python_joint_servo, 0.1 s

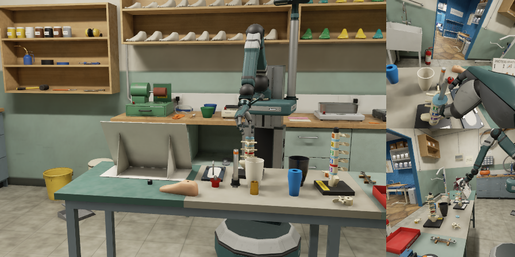R joints -4 28 126 -18 39, 586 74 214, 18 39 -90, 90 -43 0, 31, tips 15 15 125, 16 78 126, 7 44 74. Torso joints 716. Base. Camera 2265 537 546, -90 -40 -18, -41 91 0
arm.servo_j([-0.078, 0.496, 2.201, -0.320, 0.675])
arm.gripper.move(0.031)
arm.move_thumb(0.015, 0.015, 0.125)
arm.move_index(0.016, 0.078, 0.126)
arm.move_middle(0.007, 0.044, 0.074)
torso.move(0.716)
base.move(0.000, 0.000, 0.000)

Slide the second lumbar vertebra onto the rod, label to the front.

arm.servo_j([-0.046, 0.380, 2.216, -0.194, 0.679])
arm.move_thumb(0.016, 0.015, 0.125)
